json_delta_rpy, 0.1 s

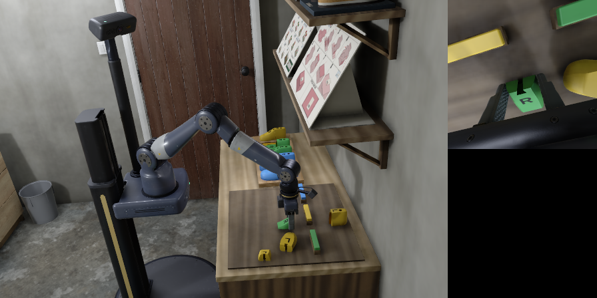R 592 -274 30, 0 0 -100, -2 -100 0, 46. Base. Camera 438 -1531 1005, -5 89 -45, 99 0 -10

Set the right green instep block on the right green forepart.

{"arm": {"position": {"x": 0.4, "y": 10.9, "z": 16.1}, "grip": 0.33}}
